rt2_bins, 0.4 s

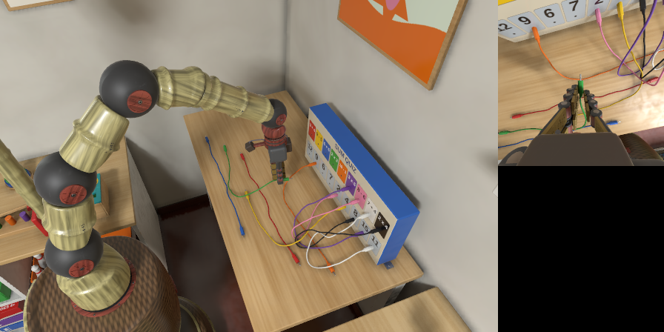R 655 57 127, 8 -3 -100, -37 -93 0, 11. Camera 242 -584 989, 29 62 -72, 88 -48 -6

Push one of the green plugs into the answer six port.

0 200 132 102 126 128 162 255
